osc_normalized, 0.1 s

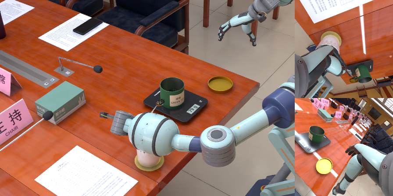R 465 -73 965, -1 0 -100, 97 26 -1, 96, tips 15 -21 117, 21 115 119, 4 116 120, -13 115 117. L 515 446 899, 25 -96 -14, 19 -9 98, 0, tips 16 -41 123, 17 -53 125, 7 -45 63, -10 -44 56. Camera -331 1417 2041, 51 -59 -63, -78 -62 -5

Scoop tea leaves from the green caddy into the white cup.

[0.000, 0.000, 0.000, 0.000, 0.000, 0.000, -1.00, 0.000, 0.000, 0.000, 0.000, 0.000, 0.000, 0.000, 0.000, 0.000, 0.000, 0.000, 0.000, -0.057, 0.110, 0.003, -0.001, -0.002, 0.019, 0.99, 0.000, 0.000, 0.000, 0.000, 0.000, 0.000, 0.000, 0.000, 0.000, 0.000, 0.000, 0.000]
